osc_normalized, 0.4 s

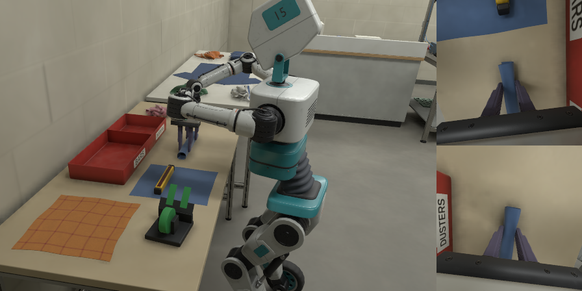R 519 -149 28, 2 0 -100, -97 -26 -2, 32. L 483 -14 28, 2 1 -100, 97 25 2, 32. Base. Camera -272 1360 770, 36 -84 -42, -91 -41 5

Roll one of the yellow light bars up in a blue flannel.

[0.016, 0.003, 0.012, 0.088, -0.347, 0.005, 0.55, 0.014, 0.003, 0.014, 0.093, -0.350, 0.011, 0.54, 0.000, 0.000, 0.000]
